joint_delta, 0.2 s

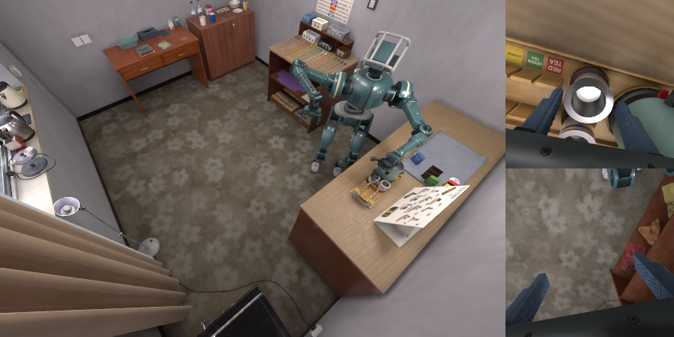R joints -7 111 13 128 109 -81 40, 325 -342 204, 0 0 -100, 0 100 0, 110. L joints 82 25 -85 64 83 -89 97, 580 168 81, -1 0 -100, -85 52 1, 68. Torso joints 367. Base. Camera 1501 -378 1298, -51 -18 -84, -30 95 -3

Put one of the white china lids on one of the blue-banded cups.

R500500500500501499500500 L540505513512520458506463 B500500500
